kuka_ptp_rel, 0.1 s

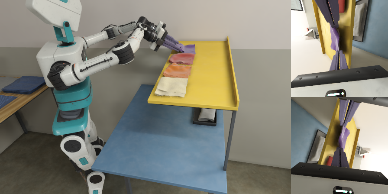R joints 105 6 -92 74 50 -72 -7, 697 23 413, 84 3 -54, 53 -14 83, 3. L joints 93 35 -76 83 60 -58 -53, 726 134 412, 79 -25 -55, -54 14 -83, 4. Torso joints 407. Base. Camera 304 -1165 841, 12 85 -52, 98 -19 -9

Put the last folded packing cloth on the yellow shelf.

R: PTP_REL {A1 -0.07, A2 0.05, A3 0.01, A4 0.19, A5 0.05, A6 -0.10, A7 0.06}
R: GRIP(0.0)
L: PTP_REL {A1 -0.07, A2 0.08, A3 -0.01, A4 0.10, A5 -0.05, A6 0.04, A7 0.05}
L: GRIP(6.0)
